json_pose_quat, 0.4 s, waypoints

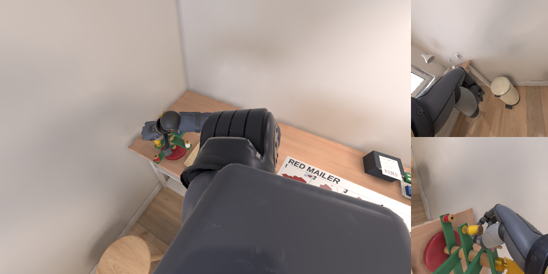R 433 -416 202, 16 -39 -90, 92 39 0, 10, tips 15 29 124, 16 64 126, 7 45 63, -10 43 56, -22 42 51. L 338 410 118, 23 12 -97, -88 -41 -26, 0, tips 21 -44 80, 18 -48 125, 6 -43 74, -10 -40 66, -22 -39 60. Base. Head -71 52. Camera 74 -71 785, 20 -58 -79, -95 -32 0
{"right": {"position": [0.433, -0.416, 0.202], "rotation": [0.182, 0.540, 0.813, -0.121], "gripper": 0.010, "thumb": [0.015, 0.029, 0.124], "index": [0.016, 0.064, 0.126], "middle": [0.007, 0.045, 0.063], "ring": [-0.010, 0.043, 0.056], "little": [-0.022, 0.042, 0.051]}, "left": {"position": [0.338, 0.410, 0.118], "rotation": [0.112, -0.837, 0.532, -0.065], "gripper": 0.000, "thumb": [0.021, -0.044, 0.080], "index": [0.018, -0.048, 0.125], "middle": [0.006, -0.043, 0.074], "ring": [-0.010, -0.040, 0.066], "little": [-0.022, -0.039, 0.060]}, "base": [0.000, 0.000, 0.000], "head": [-1.240, 0.909]}

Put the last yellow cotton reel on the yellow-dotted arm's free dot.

{"right": {"position": [0.433, -0.416, 0.191], "gripper": 0.000, "thumb": [0.017, 0.042, 0.120], "index": [0.017, 0.052, 0.122], "middle": [0.006, 0.044, 0.063]}, "left": {"thumb": [0.022, -0.045, 0.081], "index": [0.017, -0.048, 0.125], "middle": [0.006, -0.043, 0.075]}}
